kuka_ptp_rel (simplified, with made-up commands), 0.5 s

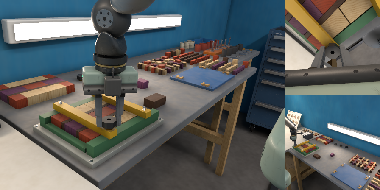R joints -56 37 -22 103 20 43 60, 440 330 83, 0 0 -100, -59 -81 -1, 32. Torso joints 515. Base. Camera 100 683 351, 54 -75 -38, -79 -60 7

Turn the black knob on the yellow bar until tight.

PTP_REL {A1 -5.25, A2 1.39, A3 -7.12, A4 0.32, A5 6.44, A6 1.07, A7 25.74}
GRIP(22.5)
